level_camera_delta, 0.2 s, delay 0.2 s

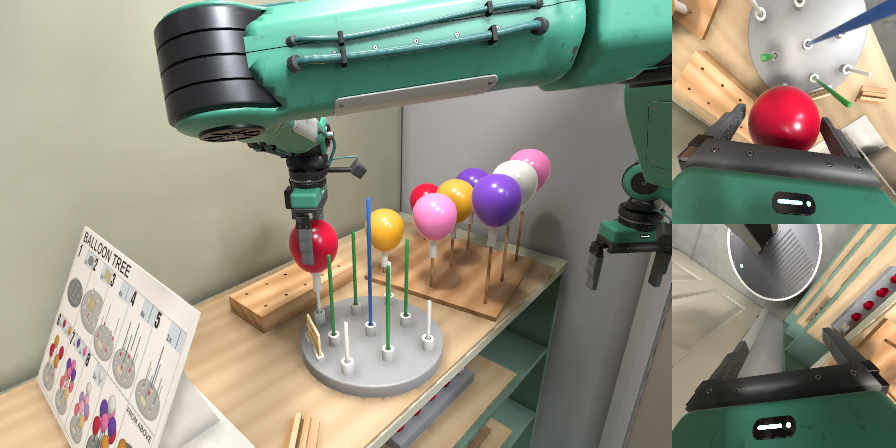R 535 447 709, 0 100 0, -100 0 -1, 110. L -60 352 737, 0 100 0, -14 0 -99, 110. Base. Camera 569, -2 39 92, 100 5 0

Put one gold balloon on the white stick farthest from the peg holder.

R500500500 L505465507 B500500500
